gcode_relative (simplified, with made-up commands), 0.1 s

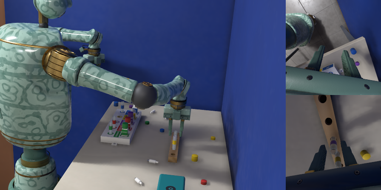R 520 -319 76, 0 0 -100, 78 -62 0, 34. L 401 301 176, 0 1 -100, 98 21 0, 40. Base. Camera -371 -1536 731, 48 82 -31, 87 -49 5

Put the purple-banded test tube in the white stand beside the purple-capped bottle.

T1 G91 G1 X0.4 Y0.0 Z-0.5 A0.0 B0.0 C0.0 S0.0
